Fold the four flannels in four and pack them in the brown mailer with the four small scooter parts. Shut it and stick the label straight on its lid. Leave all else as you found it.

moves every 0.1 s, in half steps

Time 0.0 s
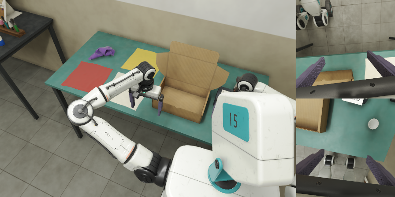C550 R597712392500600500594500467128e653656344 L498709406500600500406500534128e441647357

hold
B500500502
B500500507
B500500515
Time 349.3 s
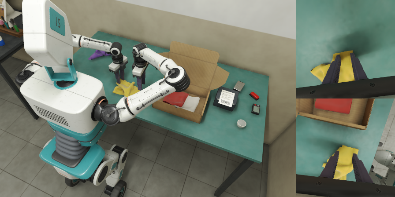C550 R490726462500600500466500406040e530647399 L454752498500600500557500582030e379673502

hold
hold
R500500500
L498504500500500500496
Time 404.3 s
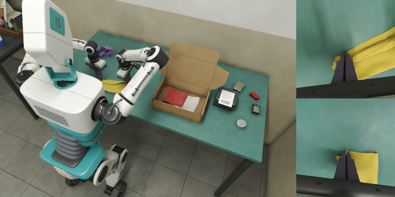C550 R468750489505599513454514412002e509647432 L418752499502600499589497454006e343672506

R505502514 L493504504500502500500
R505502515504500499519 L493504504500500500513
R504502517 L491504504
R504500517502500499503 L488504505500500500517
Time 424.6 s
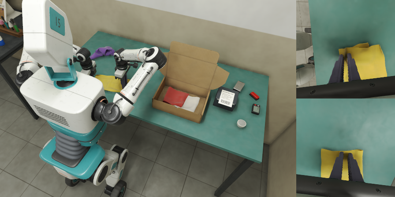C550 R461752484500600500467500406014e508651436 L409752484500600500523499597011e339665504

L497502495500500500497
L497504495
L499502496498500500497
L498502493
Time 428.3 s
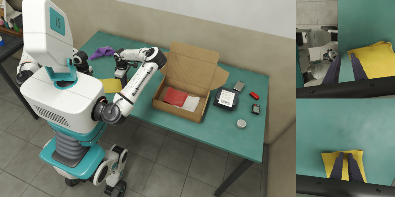C550 R461752484500600500467500406014e508651436 L404750466497599485523515596030e339666504

L499500487496500501500
L500494500502500499500
L500486508511500496500
L500478516515500497500
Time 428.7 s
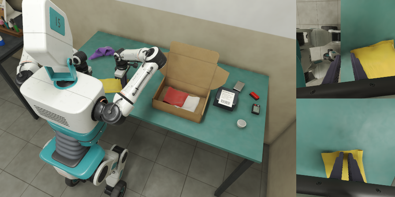C550 R461752484500600500467500406014e508651436 L404749465497599488523512596030e339664504

L501472523515500497500
L500472525515500497500
L502476527513500497500e492474490
L504482528509500498500
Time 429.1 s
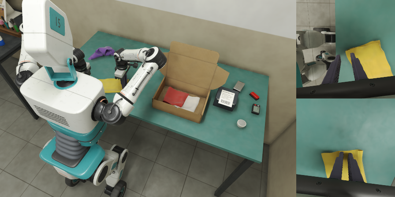C550 R461752484500600500467500406014e508651436 L404743470500600499523501597030e338659502

L506488528
L507490530
L509492533
L510494537
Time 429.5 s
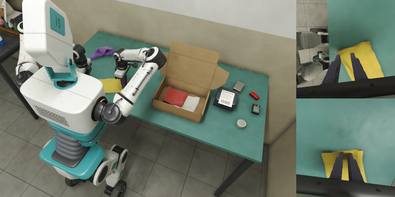C550 R461752484500600500467500406014e508651436 L406741477500600500523500597030e336659501

L510496537
L505498524
hold
hold
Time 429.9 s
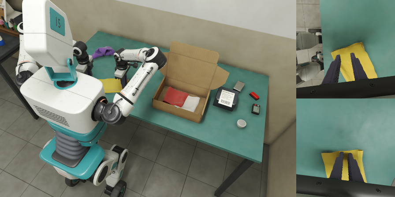C550 R461752484500600500467500406014e508651436 L407740482500600500523500597030e336659501

hold
R500490498
R502478499
R505470497
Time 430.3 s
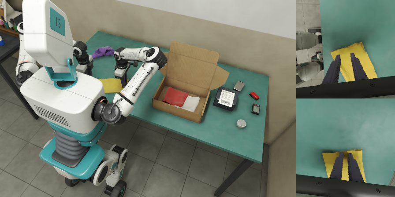C550 R462749484500600500467500406014e508650435 L407740482500600500523500597030e336659501

R505468495e504480484
R505470495e504480484
R508470494500498500506e506484485
R511470490500492500500
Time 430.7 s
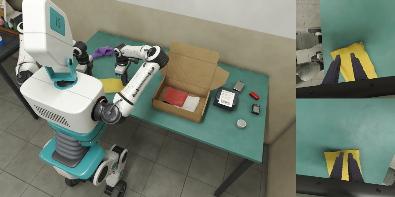C550 R463742483500600500468500405014e509646432 L407740482500600500523500597030e336659501

R515470489500486500511
R520470484500484500500
R525468479500484500514
R531468474500484500500
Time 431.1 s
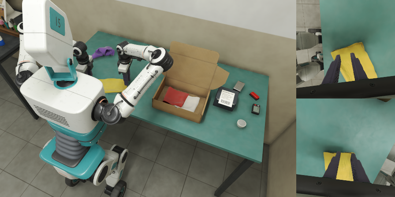C550 R468735479500600501480501402031e514644425 L407740482500600500523500597030e336659501

R536470471498482500505
R540470469498482500500
R538470470500484500500
R523482481
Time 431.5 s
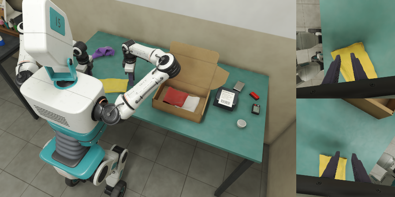C550 R476729472500600501492501400036e521644415 L407740482500600500523500597030e336659501

R508494494498498500500
hold
hold
R523490481500488500503 L518502500500484500500
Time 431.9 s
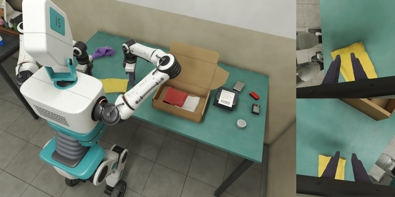C550 R477729472500600500493500400036e521644415 L407740482500600500522500598030e336659501

R544480463500476500500e529502445 L536504503500468500500
R551476457500472500500e531504438 L543504502501464502500
R549476460500470500505e528510441 L540502503502464500500
R546476462500470500500 L540504503502462500500
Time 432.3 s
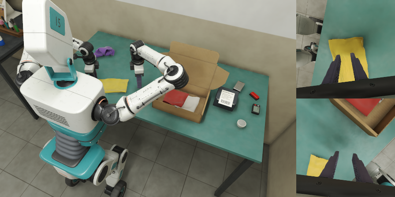C550 R488723463500600501515501401041e528645402 L416741483499600501494499600030e345658503

R544478461498472500500 L542504504500462500503
R541480465498472500500 L542504504500464500500e544490498
R538482468499472498504 L540502503502464500500
R536482470499472498500 L540502503502462500500
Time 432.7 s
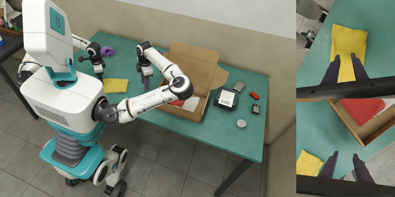C550 R497719455500600500536500407045e533649391 L425742484498600501467498594033e355656502

R533482473500472500500 L540502503502462500500
R530484476500472500500 L540504503502464500500
R526488477498472500503 L541504502502464500500
R522490478498472500500 L541504502500464498500
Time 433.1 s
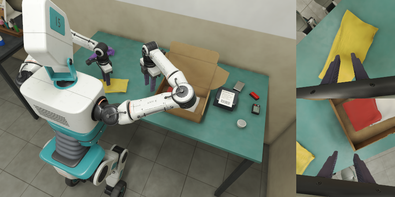C550 R503716450500600500555500417048e535654383 L434742484497600502441497581033e365656501

R521490482500472500500 L540502503500464498500
R516490485500472500500 L540502503502464500500e540496489
R513492489500472500500e499502487 L542504504502464500500e543494485
R510494492500476498500 L542504504502464500500
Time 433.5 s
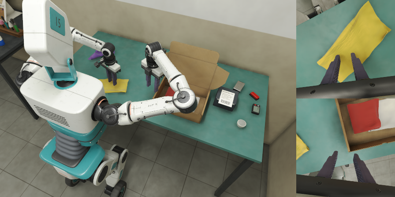C550 R506714447500600500572500430048e536656379 L443743485496600502421496562033e374656499

R506496493500480500503 L540502503502462500503
R506496493498482500500 L540502503500462500500
R505496495498484500500 L540504503500464498500
R505498495500484500500 L540504503502464500500
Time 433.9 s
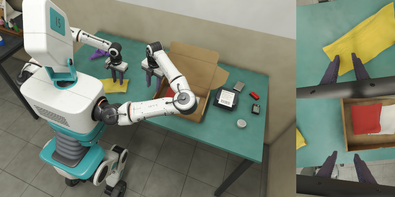C550 R507713446500600500580500440051e536657378 L452744486495600501407495537036e382657496

R503498495500484500500 L541504502502464500500
R503500497500484500500 L541504502502464500500
R502500499500484500500 L538502503502466499500e535502482
R500500500500490500500 L524500502500478498500e522498487
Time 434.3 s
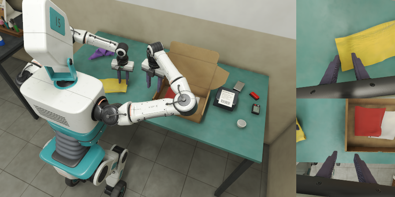C550 R508713445500600500587500450051e537658377 L461744486494600501401494512036e391659492

R500500500
L500500502500500500500
R500498500
hold
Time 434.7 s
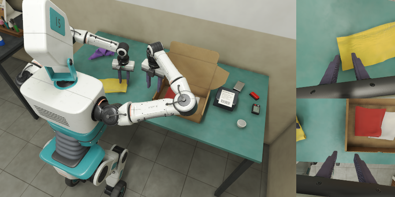C550 R508713445500600500587500451051e537658377 L461744486494600500401494511036e392658492

L500502500
L500514500
L500526500
L500528498
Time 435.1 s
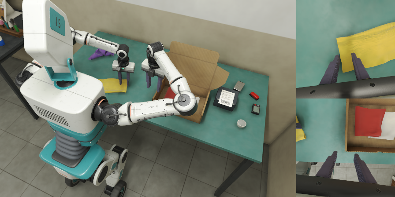C550 R508713445500600500587500451051e537658377 L461748486494600500401494511036e392660492

L500526500
L500522500
L502516500
L502510500
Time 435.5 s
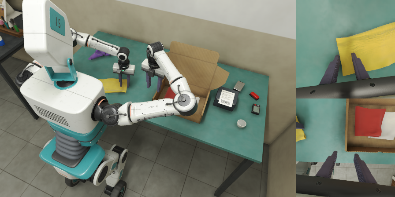C550 R508713445500600500587500451051e537658377 L461752486494600500401494511036e393663492

L500506500
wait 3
L500502500500500500495
hold
hold
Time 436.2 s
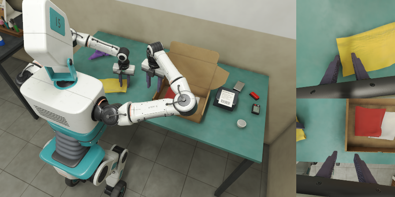C550 R508713445500600500587500451051e537658377 L461753486495600501401495511032e393663493

hold
L498502500500500500494
L496502499500500502500
L496502501500500502496
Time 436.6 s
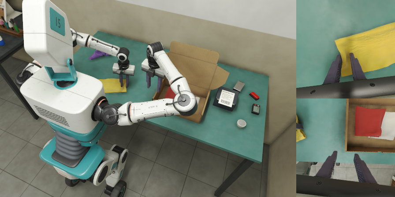C550 R508713445500600500587500451051e537658377 L461753486494600500401494511022e393663493

L496502501
L494502501502500500495
L494502501
L494502501500500502495
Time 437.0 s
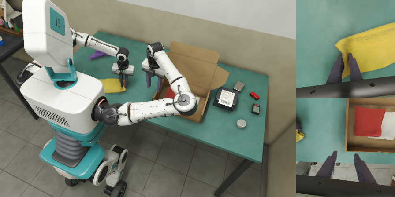C550 R508713445500600500587500451051e537658377 L460752486494600501401494511013e393662493

L493502502
L493502502500500500496
L494502501
L494502501500500500497
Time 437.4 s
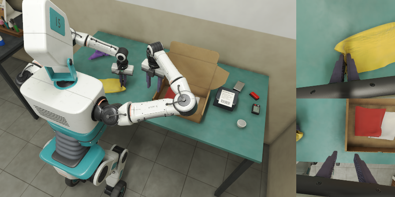C550 R508713445500600500587500451051e537658377 L458752486493600501401493511004e392662493

L494502501
L494502501
L494502501
hold
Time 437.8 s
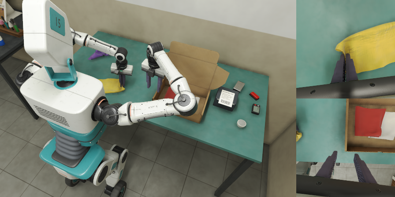C550 R508713445500600500587500451051e537658377 L457752486493600501401493511004e391662494

hold
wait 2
L500498502499500498500
L498492501499500496500
L498486500499498494500
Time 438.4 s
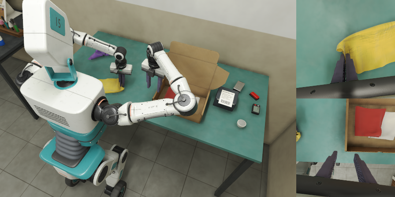C550 R508713445500600500587500451051e537658377 L457751487495600501401495511004e389661494

L499482498500498492500
L498478500498500489500e473480508
L494476501498500489500
L489474502499498487500
